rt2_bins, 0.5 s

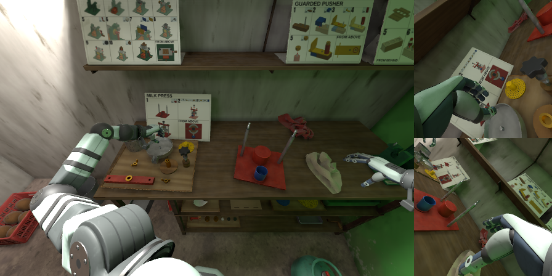R 695 -191 243, 22 35 -91, 49 77 41, 81, tips 13 -10 103, 18 89 104, 3 90 105, -11 90 102. L 409 572 185, 27 3 -96, -95 -13 -27, 24, tips 13 -21 105, 18 -58 105, 3 -58 106, -11 -58 102. Base. Head 37 44. Camera 120 52 710, 57 44 -69, 61 -80 0

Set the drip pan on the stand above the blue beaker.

0 128 128 128 128 128 128 0 128 128 128 128 128 128 128 128 128 128 128 128 98 180 69 130 117 146 178 128 128 128 128 128 128 128 128 128 128 128 128 128 128 128 128 128
